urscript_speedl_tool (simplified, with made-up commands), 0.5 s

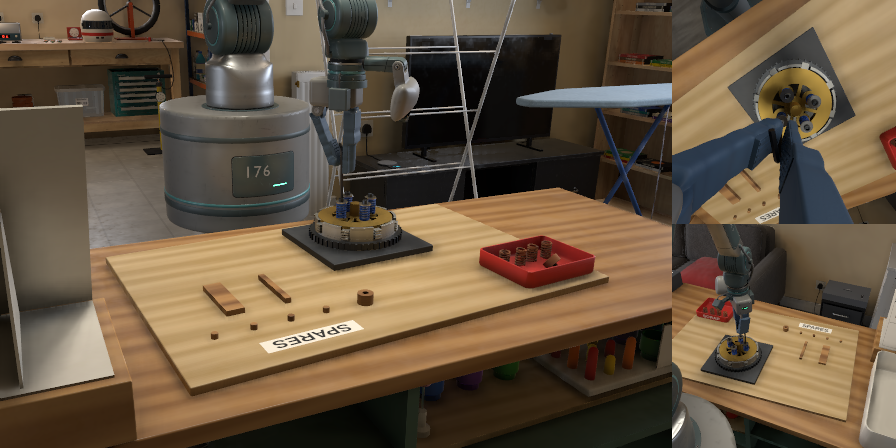R 19 271 1133, 0 100 -2, 94 -1 -34, 4. Base. Camera 431, 0 32 95, 100 -1 0

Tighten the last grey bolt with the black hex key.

speedl(in_tool([-0.005, 0.007, 0.000, 0.01, 0.01, 1.13]), a=5)
rq_move(255)
set_base([0.000, 0.000, 0.000])
